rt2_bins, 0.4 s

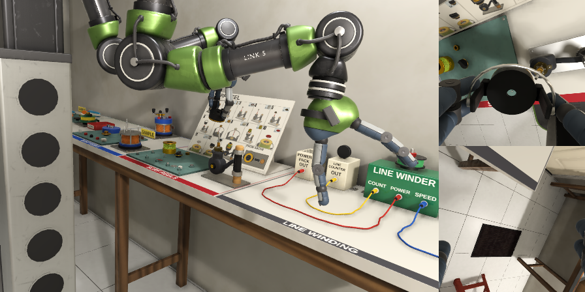R 235 -555 185, 19 -55 -82, 46 -68 56, 126, tips 0 -75 146, 12 74 147, -12 74 147. L 484 19 227, 11 31 -95, -34 -88 -33, 67, tips 0 43 145, 12 -41 147, -12 -42 147. Base. Camera -327 -747 338, 72 67 -21, 69 -72 7

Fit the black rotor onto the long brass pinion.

0 128 128 128 128 128 128 0 128 128 128 128 128 128 128 128 128 125 120 119 92 139 177 148 128 128 128 128 128 128 128 128 128 128 128 128
